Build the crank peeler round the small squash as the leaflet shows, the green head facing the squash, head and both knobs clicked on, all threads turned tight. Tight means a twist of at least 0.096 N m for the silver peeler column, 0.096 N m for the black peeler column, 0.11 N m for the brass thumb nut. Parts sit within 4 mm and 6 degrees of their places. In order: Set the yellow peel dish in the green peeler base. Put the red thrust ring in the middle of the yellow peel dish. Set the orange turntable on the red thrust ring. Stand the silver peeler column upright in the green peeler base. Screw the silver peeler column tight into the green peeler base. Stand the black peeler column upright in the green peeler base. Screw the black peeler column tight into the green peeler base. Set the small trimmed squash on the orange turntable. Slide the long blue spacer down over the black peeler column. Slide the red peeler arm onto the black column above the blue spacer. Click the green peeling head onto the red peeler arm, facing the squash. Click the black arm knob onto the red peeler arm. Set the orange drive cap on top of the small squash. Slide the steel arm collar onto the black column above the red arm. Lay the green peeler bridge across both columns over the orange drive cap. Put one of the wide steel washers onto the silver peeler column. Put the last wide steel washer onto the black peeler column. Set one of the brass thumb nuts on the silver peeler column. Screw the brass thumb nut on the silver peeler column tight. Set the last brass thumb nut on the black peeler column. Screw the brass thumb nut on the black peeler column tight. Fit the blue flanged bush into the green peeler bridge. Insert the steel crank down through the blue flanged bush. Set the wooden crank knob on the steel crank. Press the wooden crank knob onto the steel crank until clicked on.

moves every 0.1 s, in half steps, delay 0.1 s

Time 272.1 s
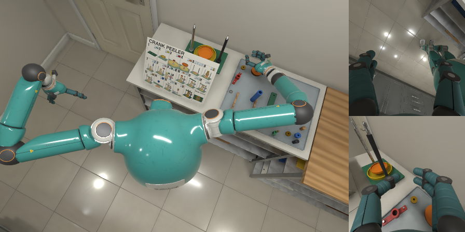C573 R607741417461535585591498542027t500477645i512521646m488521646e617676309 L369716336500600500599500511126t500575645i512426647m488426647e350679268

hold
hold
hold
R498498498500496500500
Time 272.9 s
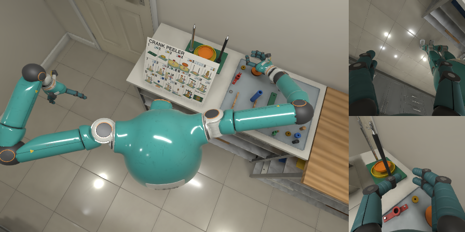C573 R606740416455537581587498549022t500480645i512519646m488519646e617676309 L369716336500600500599500511126t500575645i512426647m488426647e350679268

R484488484494466496500t500499501i500501501m500501501
R482486484492464496500
R482486484492464494500
R480486484494462492500
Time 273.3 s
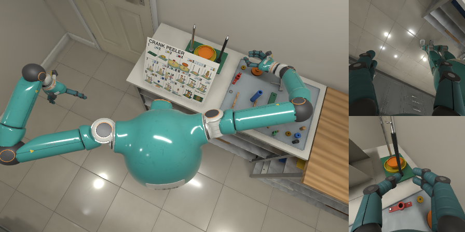C573 R602737412438542566572498569023t500480646i512520647m488520647e617676311 L369716336500600500599500511126t500575645i512426647m488426647e350679268

R480486482494462492500
R480486482494464492500
R480486484496464492500
R480486484496462494500
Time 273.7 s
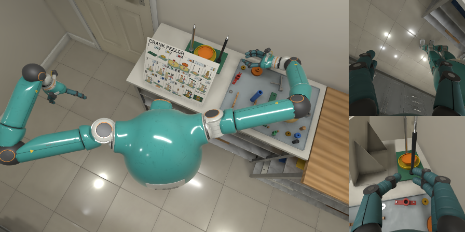C573 R597734408425549545550498586023t500480646i512520647m488520647e617678316 L369716336500600500599500511126t500575645i512426647m488426647e350679268

R478486484496462492500
R478484486498464492500
R478484484498462492500
R478486484498462492500
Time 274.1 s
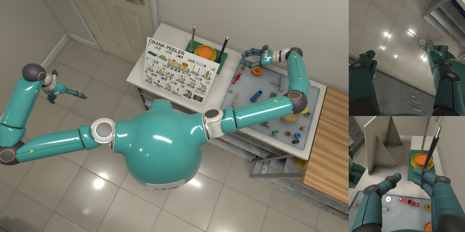C573 R593731404419554521524498597023t500480646i512520647m488520647e617682321 L369716336500600500599500511126t500575645i512426647m488426647e350679268

R478486484500464490500
R478486484500464490500
R478486484500462492500
R478486484500462492500
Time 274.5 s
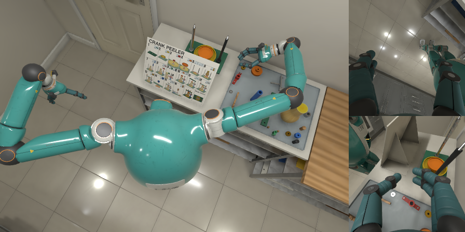C573 R588728400420560498496498600023t500480646i512520647m488520647e616685328 L369716336500600500599500511126t500575645i512426647m488426647e350679268

R478486484500464490500
R478486484502464490500
R478486486504462492500
R478486488504462492500
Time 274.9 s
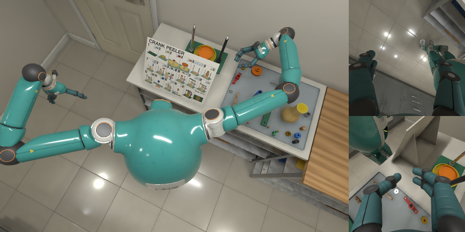C573 R583725396428566477469498595023t500480646i512520647m488520647e615687334 L369716336500600500599500511126t500575645i512426647m488426647e350679268

R478486488504462492500
R480488488504464492500e488498528
R480488490504464492500e486494526
R482490492504466492500e482480528
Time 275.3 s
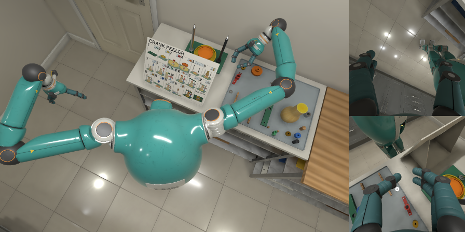C573 R579723393441571461444498582023t500480646i512520647m488520647e612688341 L369716336500600499599500511126t500575645i512426647m488426647e350679268

R482488494506466494500e478460524
R482490494506464494500e476454518
R482494494506464494500e476458520
R484488496506464494500e476460516
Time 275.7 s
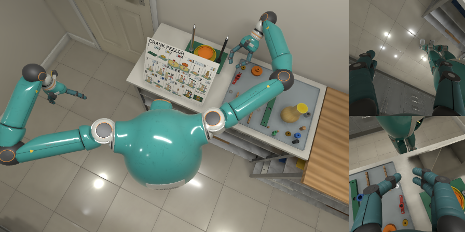C573 R576721391457575450423499564023t500480646i512520647m488520647e608681346 L369716336500600499599500511126t500575645i512426647m488426647e350679268

R484488496508464494500e476462516
R484490498508464496500e476464512
R484490500508464496500e476466512
R486492502508464496500e478474512
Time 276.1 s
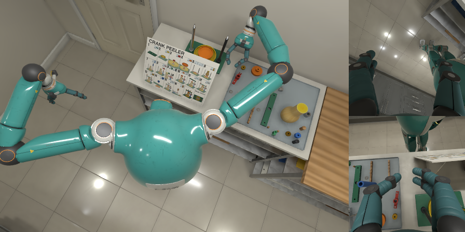C573 R573718390474579445409498541023t500480646i512520647m488520647e603672349 L369716336500600500599500511126t500575645i512426647m488426647e350679268

R486494502508464496500e480478512
R488490502510462498500e482478508
R488494504508464498500e484484508
R488492506508464500500e486488508
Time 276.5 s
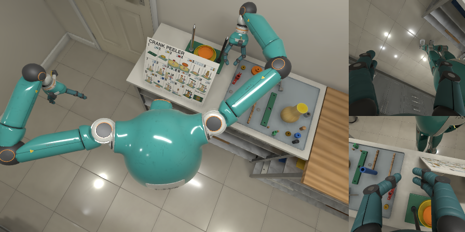C573 R570716391492583445401499514023t500480646i512520647m488520647e598667351 L369716336500600500599500511126t500575645i512426647m488426647e350679268

R490494506510464500500e490490506
R490492508510464500500
R490494508510462500500
R492494510510462502500e488484502
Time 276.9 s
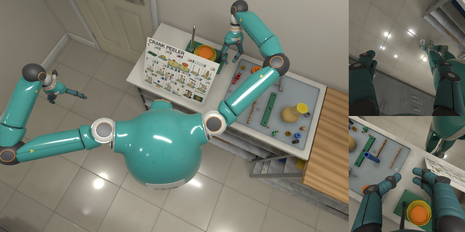C573 R568715393508587452402499482023t500480646i512520647m488520647e595664353 L369716336500600500599500511126t500575645i512426647m488426647e350679268

R494496512508464502500e488480498
R494494514508464502500e488484500
R494498514508464504500
R494494516510464504500
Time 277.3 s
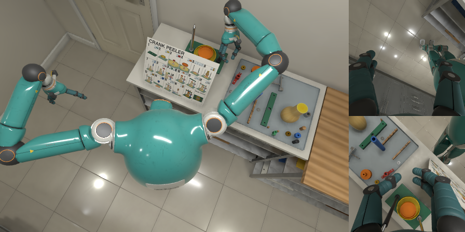C573 R567714396517590460409499459023t500480646i512520647m488520647e593661353 L369716336500600499599500511126t500575645i512426647m488426647e350679268

R496496516508464504500
R496496518508464506500
R498498520508464506500
R500498520506464506500
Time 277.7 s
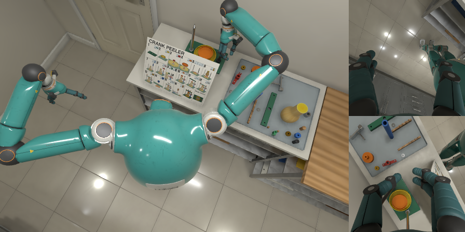C573 R566713400523593471424499435023t500480646i512520647m488520647e592661353 L369716336500600500599500511126t500575645i512426647m488426647e350679268

R500498522506464506500
R500498524506464506500
R500498524506464508500
R502500526506462508500
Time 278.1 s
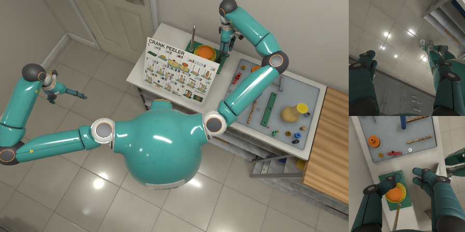C573 R566713406525595484448499415023t500480646i512520647m488520647e593662353 L369716336500600500599500511126t500575645i512426647m488426647e350679268

R502500528506462508500e502498498
R502500530504464508500
R502498528504466508500
R502498520502476506500
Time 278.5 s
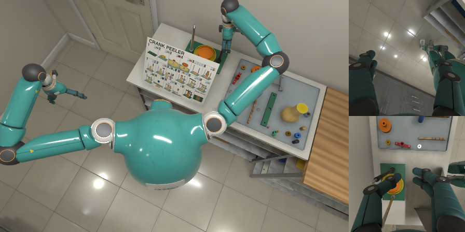C573 R567713412523597492470499405023t500480646i512520647m488520647e593662353 L369716336500600500599500511126t500575645i512426647m488426647e350679268

R502500508
hold
hold
R502500512502484504500
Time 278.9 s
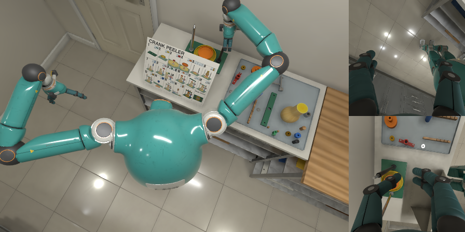C573 R567713413522597494477499403023t500480646i512520647m488520647e593662353 L369716336500600500599500511126t500575645i512426647m488426647e350679268

R504500526502468508500
R504500532502464508500
R504500532502464508500
R504500530500464510500
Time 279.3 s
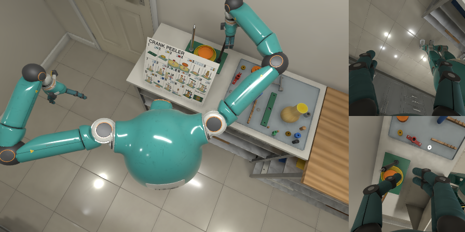C573 R567713419517598499499500400023t500480646i512520647m488520647e593663354 L369716336500600500599500511126t500575645i512426647m488426647e350679268

R504500532500462510500
R504500532500462508500
R504500532498464508500
R504500532498464508500
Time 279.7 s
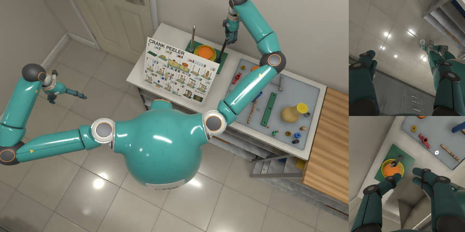C573 R568713426510599502527500404023t500480646i512520647m488520647e593665356 L369716336500600500599500511126t500575645i512426647m488426647e350679268

R502500532498462508500
R504500530498466508500e482502520
R504500526498470508500
R502498520498476506500
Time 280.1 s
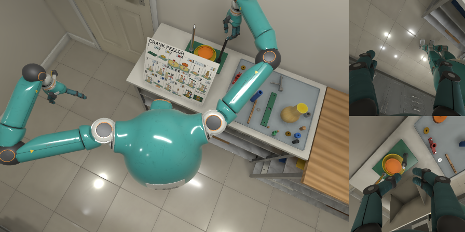C573 R569713432503600502551500414023t500480646i512520647m488520647e589667360 L369716336500600500599500511126t500575645i512426647m488426647e350679268

R502500514498482502500
R502500510498488502500
R500500506
R500500504500496500500
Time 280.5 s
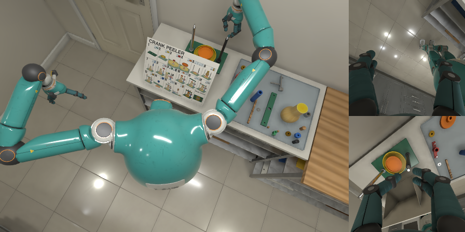C573 R569713435500600500561500421023t500480646i512520647m488520647e586668363 L369716336500600500599500511126t500575645i512426647m488426647e350679268

R502500502500496500500
R502500502500496500500
R500500504
R500500504500498502500
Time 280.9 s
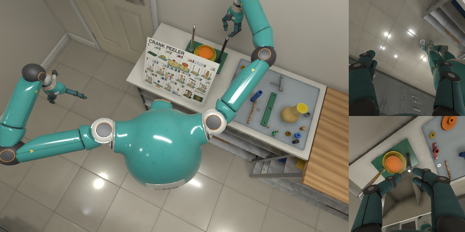C573 R569713436500600500563500422023t500480646i512520647m488520647e586668364 L369716336500600500599500511126t500575645i512426647m488426647e350679268

R500500502500496502500
R500500502
hold
hold
hold
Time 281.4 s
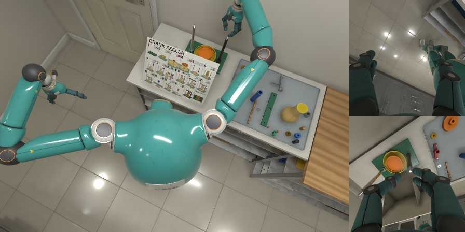C573 R569713437499600500565501424023t500480646i512520647m488520647e585668365 L369716336500600500599500511126t500575645i512426647m488426647e350679268

hold
R502510496500484500500
R506520494500468500500
R508536492500460500500
R506546494500460500500
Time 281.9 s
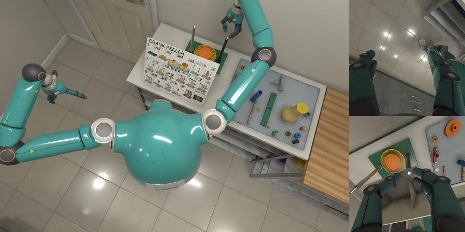C573 R570716436499600500576500434023t500480646i512520647m488520647e587669364 L369716336500600500599500511126t500575645i512426647m488426647e350679268

R504554496500462500500
R502552500500462500500
R500540500500462500500
R500524500500458500500
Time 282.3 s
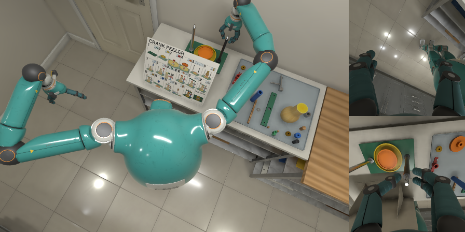C573 R571727435500600499591500459023t500480646i512520647m488520647e590673363 L369716336500600500599500511126t500575645i512426647m488426647e350679268

R500512500502438500500e504504498
R500504500502420500500e502500498
R500500500500412500500
R500500500500408500500
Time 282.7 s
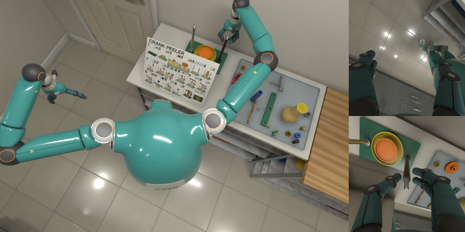C573 R571729435500600500600500508023t500480646i512520647m488520647e591675363 L369716336500600500599500511126t500575645i512426647m488426647e350679268

R500500500500408500500
R500500500500410500500
R500500500502408500500
R500500500502408500500e502500498
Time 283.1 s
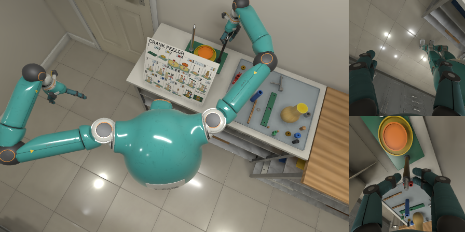C573 R571729435500600500572500570023t500480646i512520647m488520647e591676364 L369716336500600500599500511126t500575645i512426647m488426647e350679268

R500500500500408500500
R500500500500414500500
R500502500500446500500
hold
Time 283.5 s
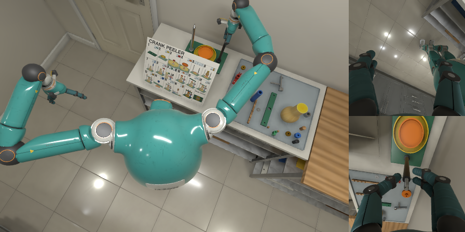C573 R571729435500600500513500599023t500480646i512520647m488520647e592677364 L369716336500600500599500511126t500575645i512426647m488426647e350679268

hold
hold
Rt500505500i500494500m500494500
R500500498
Rt500505500i500494500m500494500
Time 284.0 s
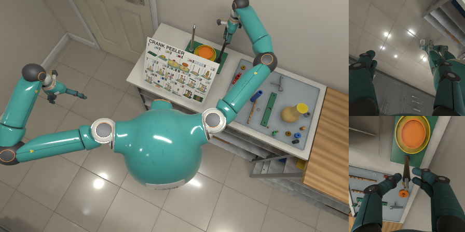C573 R571729435500600500512500599019t500482646i512517647m488518647e592677364 L369716336500600500599500511126t500575645i512426647m488426647e350679268

Rt500505500i500494500m500494500
Rt500505500i500494500m500494500
Rt500501500i500494500m500494500
Rt500499499i500494499m500493499
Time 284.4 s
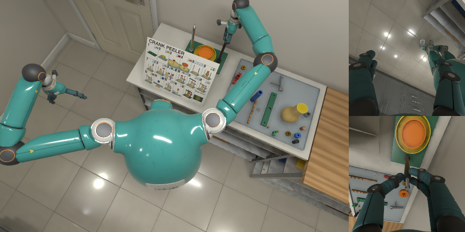C573 R571729435500600500512500599008t500486646i512511647m488511647e592677363 L369716336500600500599500511126t500575645i512426647m488426647e350679268

Rt500505498i500497498m500497498
Rt500512496i500494497m500494497
Rt500518493i500491495m500492495
Rt500518492i500489495m500490495
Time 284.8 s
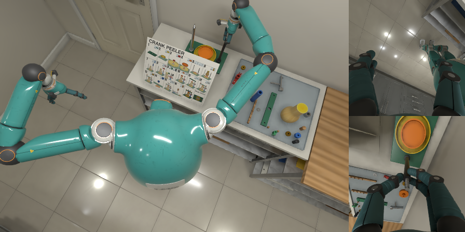C573 R571729435500600500512500599005t500487646i512509647m488508647e592677364 L369716336500600500599500511126t500575645i512426647m488426647e350679268

hold
Rt500515493m500490496
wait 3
R500498502500524500500
R500500502500568500500
R500500502500600500500e496490500
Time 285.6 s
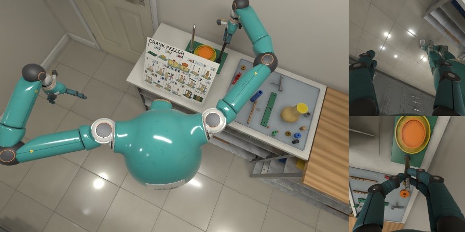C573 R571729435500600500519500598004t500488645i512509646m488508646e592677363 L369716336500600500599500511126t500575645i512426647m488426647e350679268

R500498502500608500500
R502500502498610500500
R502500502498612500500
R502500502500610500500
